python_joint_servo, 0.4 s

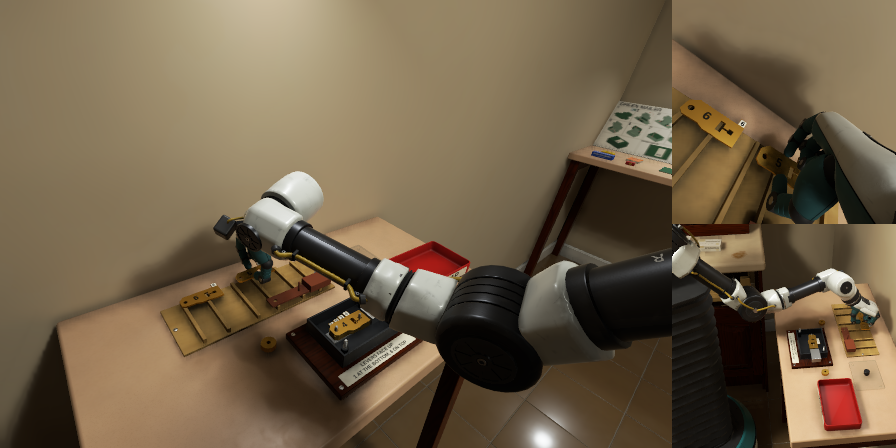R joints 35 12 63 -3 -63 22, 615 -378 897, -1 0 -100, 90 -43 -1, 13, tips 18 27 107, 18 65 108, 7 45 65, -10 42 58, -22 41 52. Torso joints 429. Base. Camera 276 65 1313, 33 -82 -47, -90 -42 9
arm.servo_j([0.603, 0.209, 1.094, -0.060, -1.100, 0.391])
arm.gripper.move(0.013)
arm.move_thumb(0.018, 0.027, 0.107)
arm.move_index(0.018, 0.065, 0.108)
arm.move_middle(0.007, 0.045, 0.065)
arm.move_ring(-0.010, 0.042, 0.058)
arm.move_little(-0.022, 0.041, 0.052)
torso.move(0.429)
base.move(0.000, 0.000, 0.000)

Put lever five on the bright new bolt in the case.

arm.servo_j([0.317, 0.272, 1.588, 0.010, -1.321, 0.443])
arm.gripper.move(0.000)
arm.move_thumb(0.018, 0.039, 0.102)
arm.move_index(0.019, 0.053, 0.102)
arm.move_ring(-0.010, 0.043, 0.057)
arm.move_little(-0.021, 0.041, 0.052)
